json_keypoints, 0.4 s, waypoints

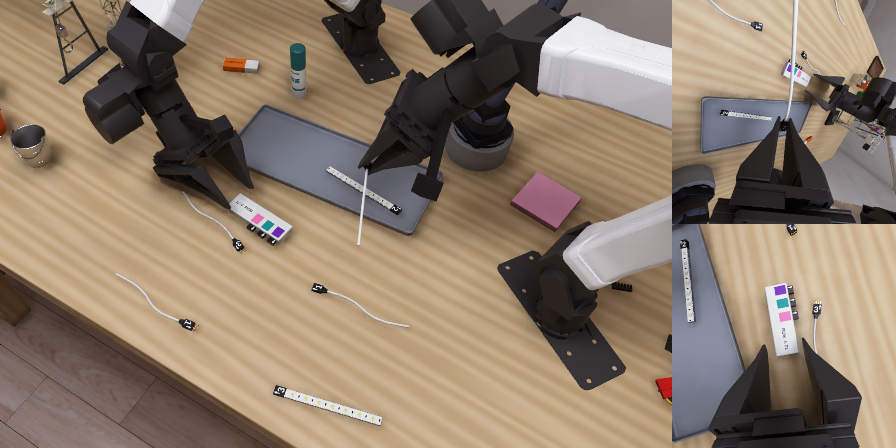R 384 -43 33, -24 50 -83, 88 48 4, 46. L 239 76 150, 46 -38 -80, 56 -57 60, 11. Camera 505 520 741, -26 -52 -81, -91 42 2
{"right": {"points": [412.6, -103.7, 132.5, 355.5, -58.9, 31.5, 413.1, -27.6, 34.0]}, "left": {"points": [183.9, 121.5, 245.9, 247.6, 66.8, 158.8, 230.3, 84.5, 140.5]}}

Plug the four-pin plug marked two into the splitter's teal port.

{"right": {"points": [414.2, -104.2, 114.8, 357.2, -59.5, 13.6, 415.0, -28.7, 15.9]}, "left": {"points": [183.8, 122.1, 245.8, 244.8, 70.3, 155.8, 232.9, 82.4, 143.2]}}
